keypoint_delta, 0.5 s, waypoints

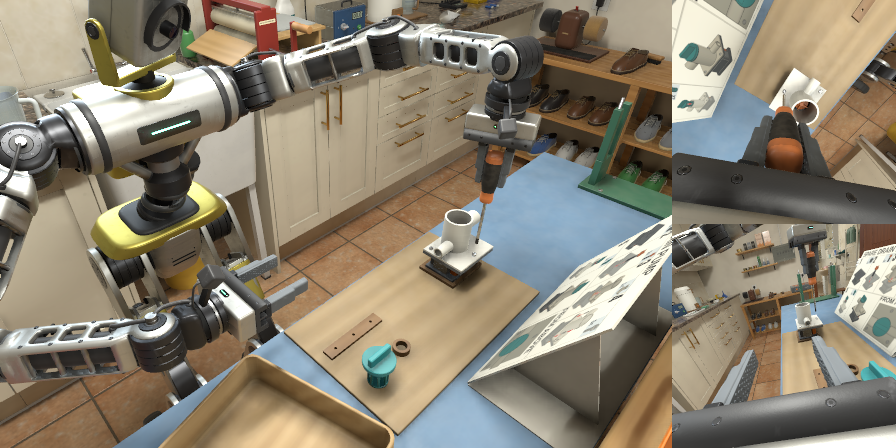R -86 505 549, 73 6 68, 69 -1 -73, 65. L 272 440 728, 0 100 0, -89 0 47, 29. Base. Camera 1494, -1 60 80, 100 1 0

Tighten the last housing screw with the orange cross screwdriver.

R500500500 L500515500509499495491499505 B500500500
